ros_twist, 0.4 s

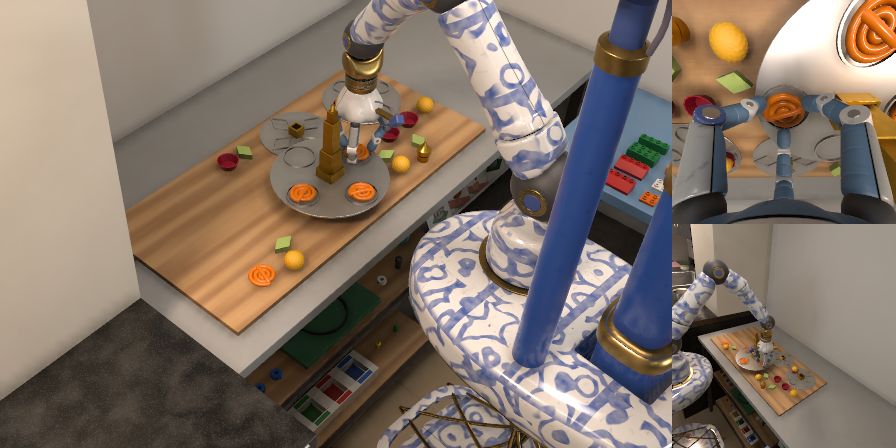R 497 -38 64, 0 1 -100, 42 91 0, 45, tips 0 -30 146, 27 15 146, -26 15 146. Base. Camera -419 944 1188, 50 -51 -71, -69 -72 4

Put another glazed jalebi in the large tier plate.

twist: {linear: {x: 0.000, y: 0.001, z: -0.002}, angular: {x: 0.00, y: 0.00, z: 0.00}}
gripper: {position: 0.044}
thumb: {thumb_x: 0.000, thumb_y: -0.017, thumb_z: 0.004}
index: {index_x: 0.019, index_y: 0.011, index_z: 0.006}
middle: {middle_x: -0.019, middle_y: 0.010, middle_z: 0.005}
cmd_vel: {linear: {x: 0.000, y: 0.000}, angular: {z: 0.000}}
